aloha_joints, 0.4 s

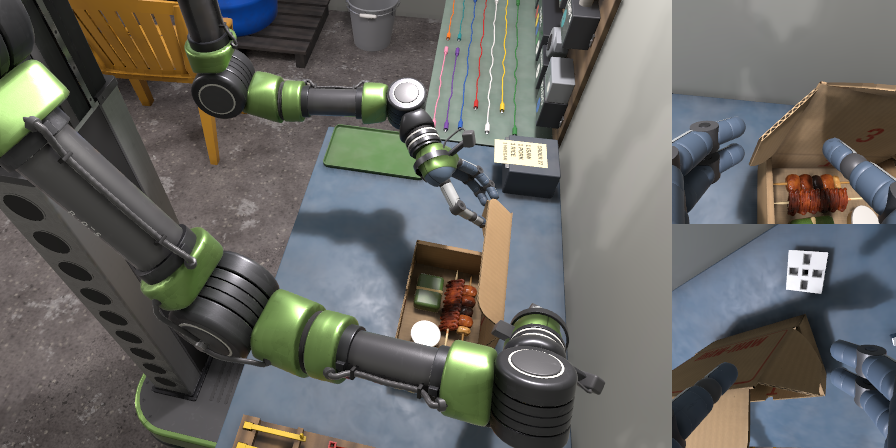R joints 9 27 77 57 -93 110, 643 -175 1001, 0 30 -95, -31 -91 -28, 71, tips 0 -45 146, 12 44 147, -12 43 146. L joints 5 -5 97 72 -66 42, 595 120 965, 79 -28 -54, -18 -96 23, 59, tips 0 39 145, 12 -38 146, -12 -38 147. Torso joints 728. Base. Camera 497 -505 1684, -17 59 -79, 97 23 -4
[0.088, -0.085, 1.698, 1.262, -1.154, 0.741, 0.47, 0.000, 0.039, 0.145, 0.012, -0.038, 0.146, -0.012, -0.038, 0.147, 0.155, 0.469, 1.337, 0.989, -1.630, 1.923, 0.57, 0.000, -0.045, 0.146, 0.012, 0.044, 0.147, -0.012, 0.043, 0.146, 0.728, 0.000, 0.000, 0.000]

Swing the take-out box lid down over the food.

[0.031, -0.015, 1.613, 1.251, -1.093, 0.749, 0.47, 0.000, 0.039, 0.145, 0.012, -0.037, 0.146, -0.012, -0.038, 0.147, 0.104, 0.439, 1.318, 0.976, -1.555, 1.917, 0.57, 0.000, -0.045, 0.146, 0.012, 0.044, 0.147, -0.012, 0.044, 0.146, 0.728, 0.000, 0.000, 0.000]
